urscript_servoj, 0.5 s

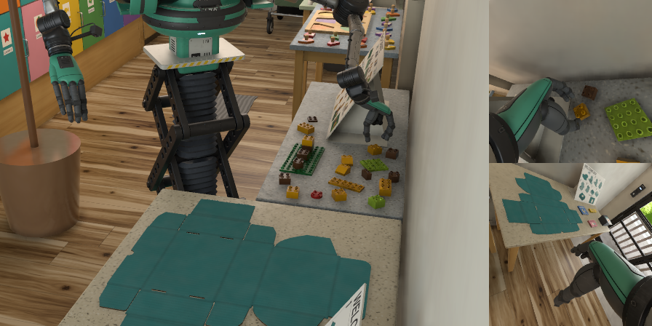R joints 16 138 -53 129 -24 5 141, 329 -460 241, 0 0 -100, 100 0 0, 96, tips 15 -12 123, 21 106 124, 4 106 125, -13 107 122, -28 104 102. L joints 57 62 -82 97 40 -90 130, 437 408 53, 0 -1 -100, -6 -100 1, 46, tips 15 -16 124, 24 -77 125, 6 -78 125, -10 -41 66, -22 -39 59. Torso joints 312. Base. Camera 1891 -763 843, -81 40 -44, 44 90 2
servoj([0.2741, 2.4143, -0.9196, 2.2438, -0.4193, 0.0799, 2.4596]) # right
rq_move(0) # right
set_thumb([0.015, -0.012, 0.123]) # right
set_index([0.021, 0.106, 0.124]) # right
set_middle([0.004, 0.106, 0.125]) # right
set_ring([-0.013, 0.107, 0.122]) # right
set_little([-0.028, 0.104, 0.102]) # right
servoj([1.0017, 1.0906, -1.4394, 1.6934, 0.7024, -1.5754, 2.2702]) # left
rq_move(132) # left
set_thumb([0.015, -0.016, 0.124]) # left
set_index([0.024, -0.077, 0.125]) # left
set_middle([0.006, -0.078, 0.125]) # left
set_ring([-0.010, -0.041, 0.066]) # left
set_little([-0.022, -0.039, 0.059]) # left
set_torso([0.312])
set_base([0.000, 0.000, 0.0000])

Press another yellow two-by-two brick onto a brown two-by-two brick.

servoj([0.2729, 2.4140, -0.9188, 2.2433, -0.4192, 0.0796, 2.4599]) # right
servoj([0.9820, 1.0705, -1.4434, 1.6635, 0.6872, -1.5534, 2.2878]) # left
rq_move(133) # left
set_thumb([0.014, -0.016, 0.124]) # left
set_index([0.024, -0.076, 0.125]) # left
set_middle([0.006, -0.077, 0.126]) # left
set_little([-0.021, -0.039, 0.060]) # left
set_base([0.000, 0.000, -0.0001])
